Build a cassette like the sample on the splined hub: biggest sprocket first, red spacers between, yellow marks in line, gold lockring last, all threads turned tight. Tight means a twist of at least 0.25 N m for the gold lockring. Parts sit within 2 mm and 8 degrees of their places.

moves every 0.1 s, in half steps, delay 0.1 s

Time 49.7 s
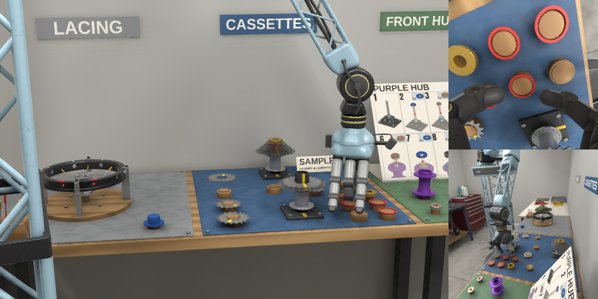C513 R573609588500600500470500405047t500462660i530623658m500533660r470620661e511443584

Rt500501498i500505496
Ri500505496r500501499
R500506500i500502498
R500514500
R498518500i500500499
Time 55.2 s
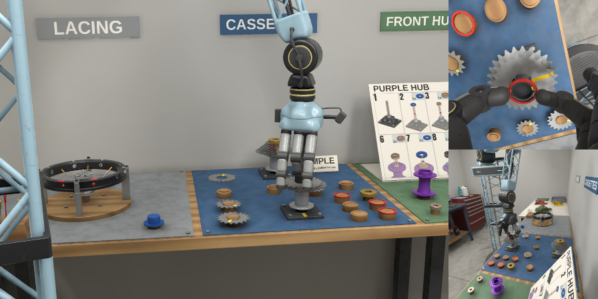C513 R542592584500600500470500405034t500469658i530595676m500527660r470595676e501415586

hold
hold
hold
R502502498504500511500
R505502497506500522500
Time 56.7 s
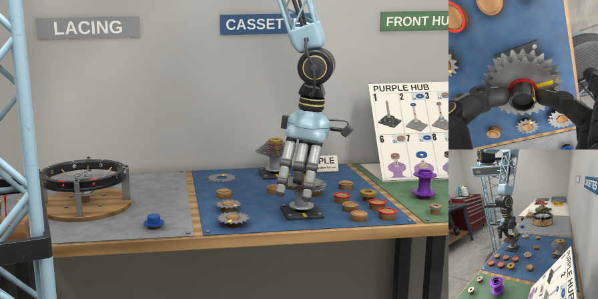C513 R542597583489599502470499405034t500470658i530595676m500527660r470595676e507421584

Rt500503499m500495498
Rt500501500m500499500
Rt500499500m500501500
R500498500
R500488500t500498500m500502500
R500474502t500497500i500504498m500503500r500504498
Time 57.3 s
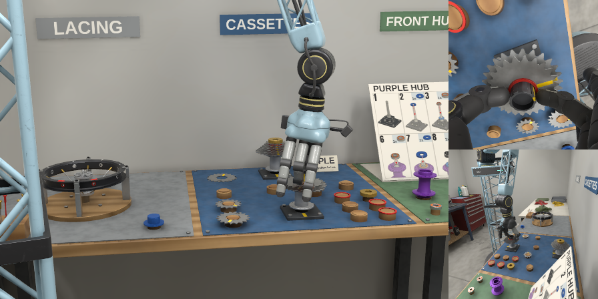C513 R542596584489599502470499405035t500469658i530595676m500528660r470595676e507420584

R492454513t500494500i500515492m500506500r500516491e470464509
R480444529500502498500t500492505i500517491m500509505r500520489
R463462558498502498500t500489510i500520487m500510509r500520488
R448492582498502498500t500488515i500517488m500511514r500515489
R439516594498502498500i500511492m500507511r500509492
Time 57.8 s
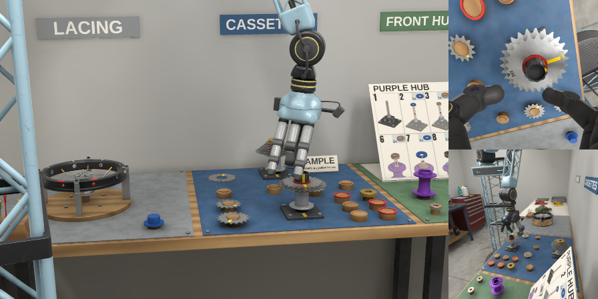C513 R535587594490599502469499405060t500457667i530617663m500541669r470618663e494413589

R439522596499504496500i500507495m500504507r500506494e408534544
R440524592499504496500i500503497
R438524592499502496500t500497502r500503498
R442524593499502496500t500500499
R442524593501502494500t500502499i500505496
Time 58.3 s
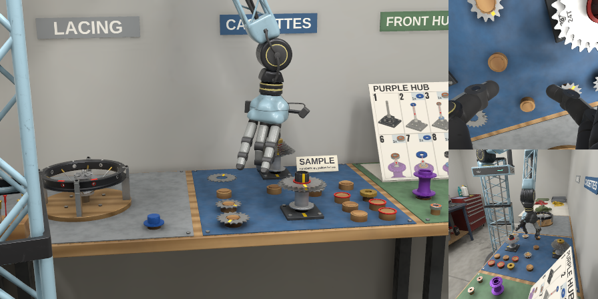C513 R520593619493600500466498406071t500450675i530620661m500545676r470625656e471424599

R440524592501504494500t500503499i500505496e415546521
R440524594e413556518
R440524592501502496500e422558514
R442524593501502496500
R442524591501504496500
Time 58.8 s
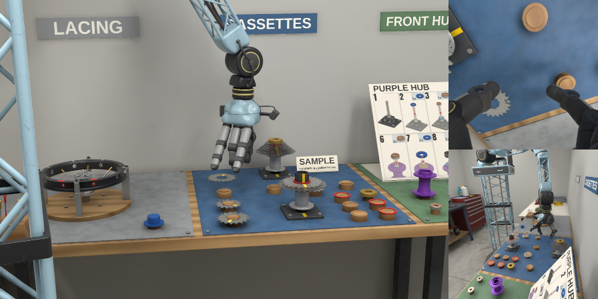C513 R506599641497600500464499407069t500453674i530624657m500545676r470625657e454435603

R445524587501504496500
R451526574501502496500
R463526556
R477524534502500498500
R490520519
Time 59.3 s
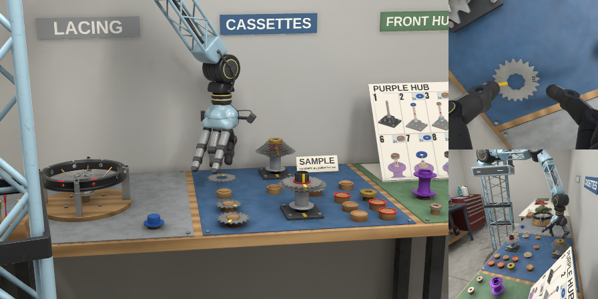C513 R493606661500600499461499408069t500453674i530625657m500545676r470625657e441452603

R497512507
hold
hold
hold
R500508502
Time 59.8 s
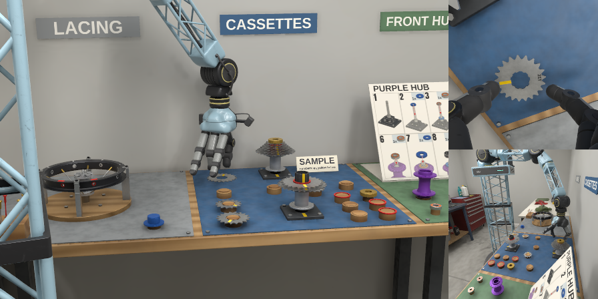C513 R493608662500600500461500408069t500453674i530625657m500545676r470625657e441454603

R501518504
R502526502
R502524502
R500520500
R500514498
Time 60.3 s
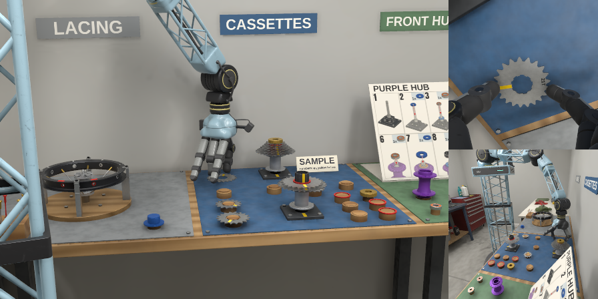C513 R493613663500600500462500408069t500453674i530625657m500545676r470625657e442459602

hold
hold
R502510498t500503495m500496495
R500512498t500505493m500495493
R500512498t500505493m500495493
Rt500506493m500502503
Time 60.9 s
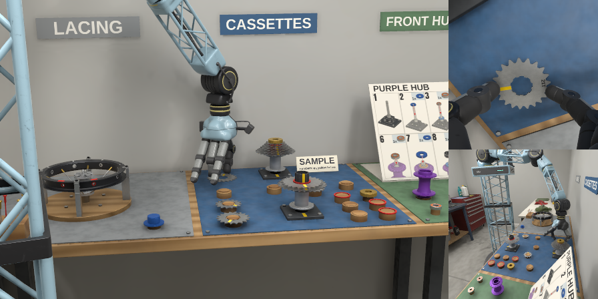C513 R493614663500600501462501408064t500454669i530625657m500542671r470625657e443460602

Rt500505501m500495501r500499501
Rt500506502i500496503m500489500r500496504
Rt500509502i500492506m500483496r500492507
Ri500493506m500485497r500491507
Rt500510499i500492506m500484496r500492507
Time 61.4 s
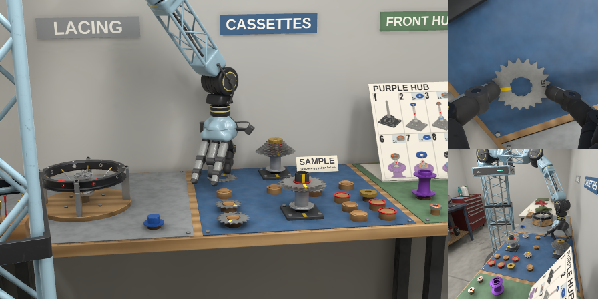C513 R493614663500600500462500408065t500454669i530620660m500543671r470621660e443460602

Ri500492506r500492506
R500504498t500510498i500492506r500492505
R500492498i500492505r500492505e492502500
R503478496498498500500i500492505r500493504e489486502
R506456489498486500500i500492505r500492504e495456505
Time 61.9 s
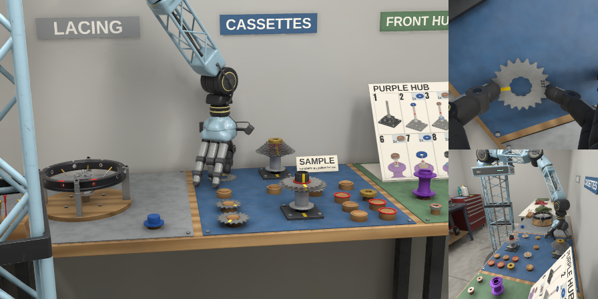C513 R493613663500600501462501408064t500455670i530608670m500542671r470607670e441459602

R515442476500470500500i500492504r500493504e513430508
R529446457500450500500r500493503
R537458444498432500500r500494503
R540470438498424500500i500496502
R540474438498422502500e618416488
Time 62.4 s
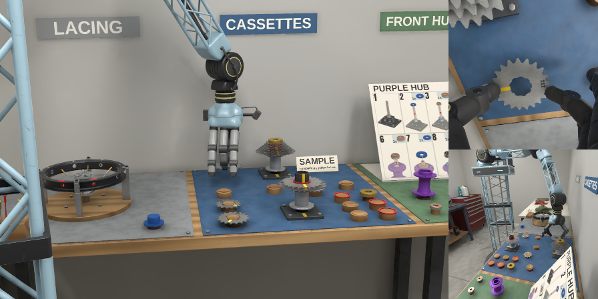C513 R499602653501600501502501400064t500455670i530598675m500542671r470597675e449440603

R540478436498422502500e621422482
R542476439500420502500
R538480436500420500500
R536480438500424500500
R540482436498424502500
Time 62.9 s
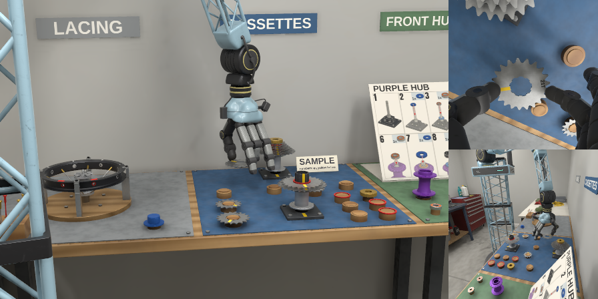C513 R508597639500600501561500421064t500455670i530595676m500542671r470596676e472425599

R542482437498424502500
R540480438500422502500
R538480438500424500500
R540482436500424500500
R540482436498424502500
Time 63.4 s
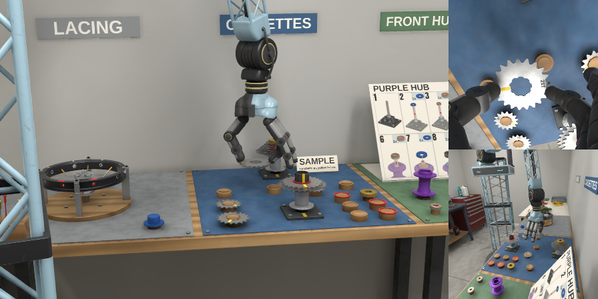C513 R519592621500600500599500486064t500455670i530595676m500542671r470596676e496413588

R540482438498424502500
R538482438500424502500
R540480436500424502500
R540480436500424500500
R540484436500424500500
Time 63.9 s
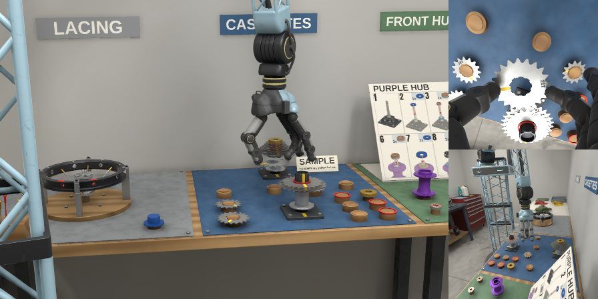C513 R530587604500600500585501553064t500455670i530595676m500542671r470596676e514407576

R538486438500424500500
R538488438500426502500
R535490442500428502500
R534494451500438500500
R523500462500452500500
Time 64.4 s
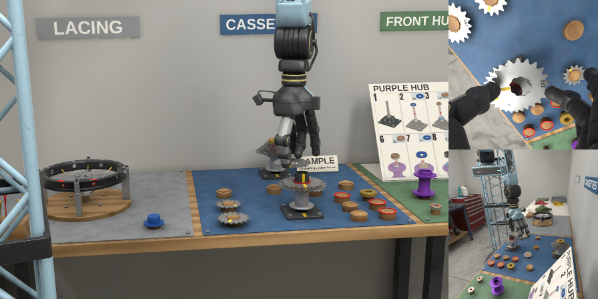C513 R539584589500600500533500594064t500455670i530595676m500542671r470596676e527403563

R515510474500470500500
R509516485498484500500
R505512493498494500500
R500504498500498500500
hold
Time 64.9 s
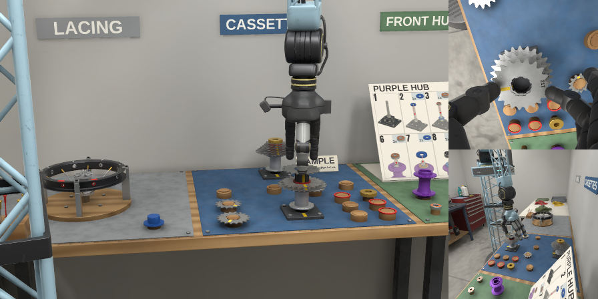C513 R543586584500600499513501599064t500455670i530595676m500542671r470596676e531405561

hold
R502504500498500500500
R502506502
R502508502
R502508500
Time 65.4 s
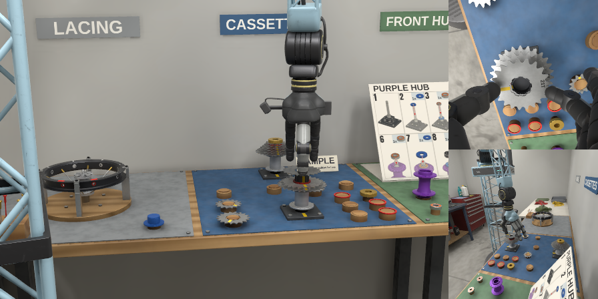C513 R543587584500600499512501599064t500455670i530595676m500542671r470596676e531406561

R500506500
hold
R500502500
R498502498
hold
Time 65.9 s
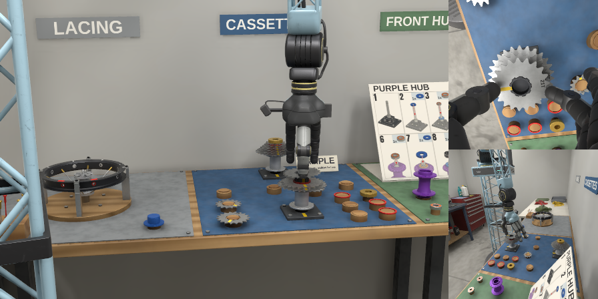C513 R543589584500600499512501599064t500454670i530595676m500542671r470596676e531407562

hold
R498504500
R500510500
R500514500
R500514500
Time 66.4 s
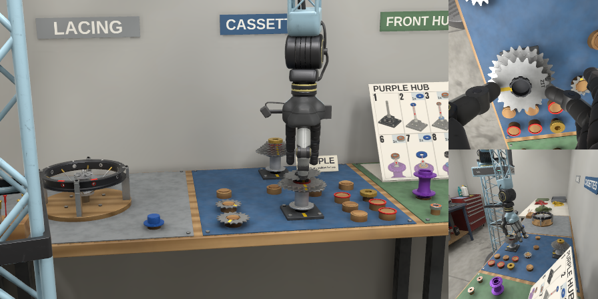C513 R543590584500600499512501599064t500454670i530595676m500542671r470596676e531409562

R500512500
R500512500
R500508500
R500504500
R500502500500498498500
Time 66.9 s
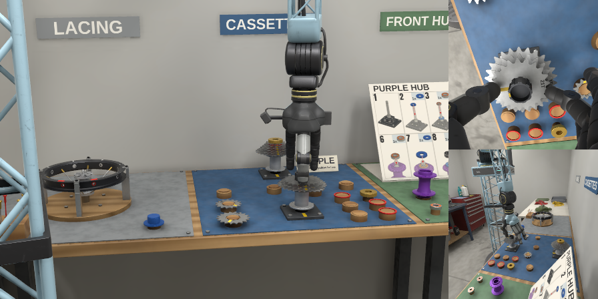C513 R543593584500600499513501599064t500454670i530595676m500542671r470596676e531411563

hold
R498502500500500500500
hold
hold
R500500498t500508499i500499500m500488497r500499500
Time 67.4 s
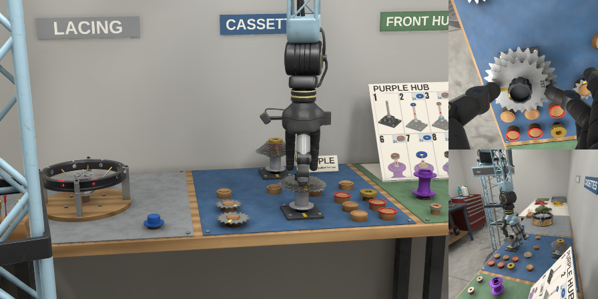C513 R543593584500600499512501599064t500454670i530595676m500542671r470596676e531411563

R500498500t500503499i500499500m500496499
R500494500t500500501i500501500m500500501r500501500
R500488500t500499502i500501500m500501502r500501500
R498484500t500498502m500502502
R500478500t500497505i500509495m500504505r500509495
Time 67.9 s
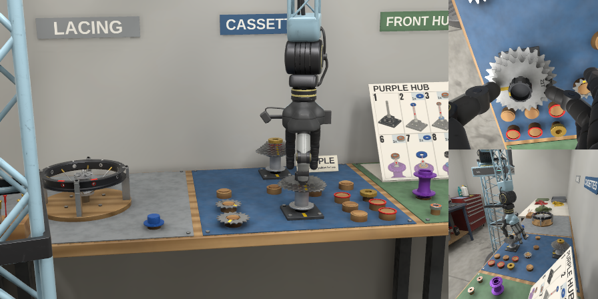C513 R543591584500600499512501599066t500454671i530596676m500543672r470596676e530409563

R500470500t500494504i500517491m500506505r500517490
R500464498t500494503i500517490m500507504r500521487
R500468498t500496502i500515490r500516489
R500478498t500498501r500513490
Ri500508493
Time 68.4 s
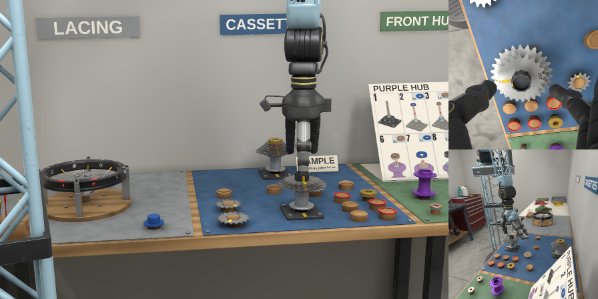C513 R543584584500600499512501599081t500447676i530613667m500551678r470617663e530403561

Rr500506495
R500500500i500505496
Ri500505496
R502500500t500502500i500509492m500498500
R512502500500502500500t500505499m500495499
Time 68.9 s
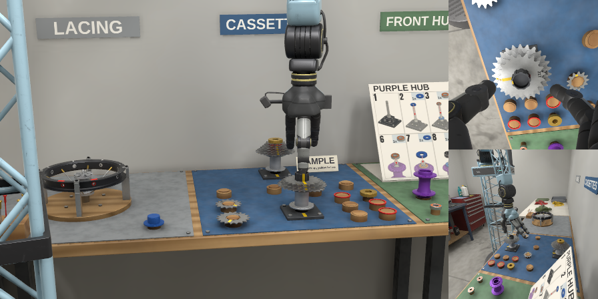C513 R543583584500600499512501599082t500446676i530620662m500551678r470624657e530402560

R526504503500506500500t500509494m500491494
R550508505500510500500t500511489m500489489
R570512507500514500500t500512485m500489485
R590514511500520500500t500510490m500499500
R601516513502522500500t500504499i500502498m500497501r500498502e554544453
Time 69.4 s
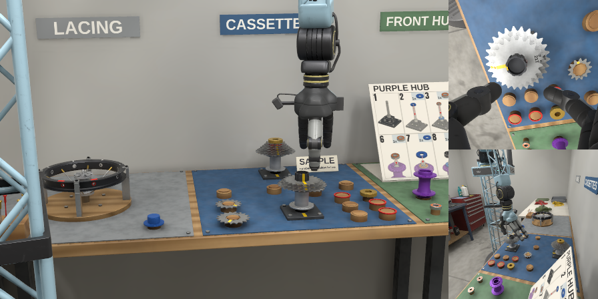C513 R554585586500600498520502598053t500460665i530621660m500537665r470624657e538408554

R608518512502524498500t500497502i500504497m500498496r500501500e552548453
R608518512502524498500t500498499e547552458
R607518514502522498500t500499497m500498493e540554463
R601522513502522498500t500501495e532558471
R578546507502516500500t500501499m500499499e523574486
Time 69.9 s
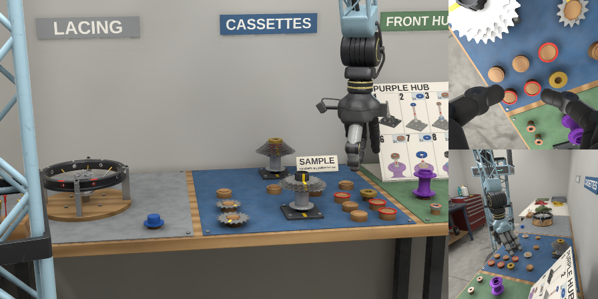C513 R582590589500600499540501592049t500462661i530624657m500534661r470624658e549422544

R548568507502510500500t500502502i500496503m500495498r500498501e513582498
R520576502t500501499i500500499m500500499r500501499e507582505
R504566501t500502499i500501500m500498499r500501499e503566507
R498548500501500496500t500500498i500503498m500502500e501540506
R498532500r500504496e497526506
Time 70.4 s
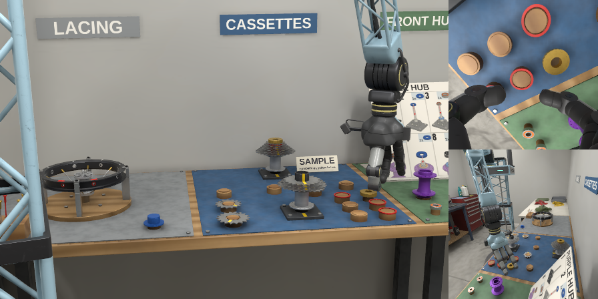C513 R591605590499600499546501589045t500464659i530623658m500532660r470621660e551438543

R500516502
Rr500504496
hold
Rr500503497
R498500498
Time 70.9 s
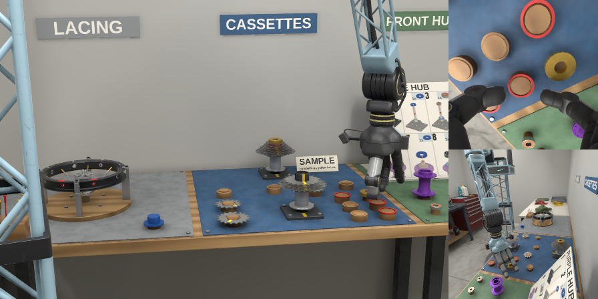C513 R591609590500600500547500589046t500464658i530625657m500533660r470621660e551442544

R498506498
R499512496
R499518496r500503497
R499520496
R498516498
